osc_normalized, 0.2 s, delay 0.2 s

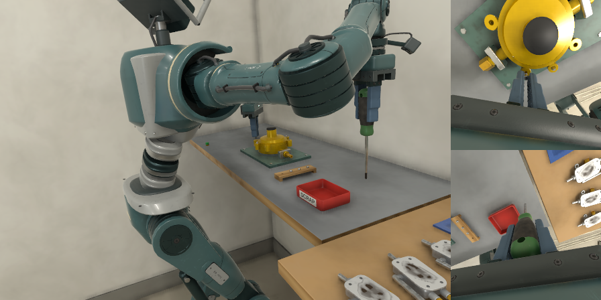R 319 -418 229, -2 -1 -100, -32 -95 2, 32. L 373 129 86, 0 -2 -100, -77 -63 1, 8. Base. Camera -234 -866 380, 41 87 -29, 88 -45 -11

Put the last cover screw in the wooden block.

[0.000, 0.000, 0.000, 0.000, 0.000, 0.000, 1.00, -0.077, -0.274, 0.044, -0.003, -0.002, -0.104, 1.00, 0.000, 0.000, 0.000]
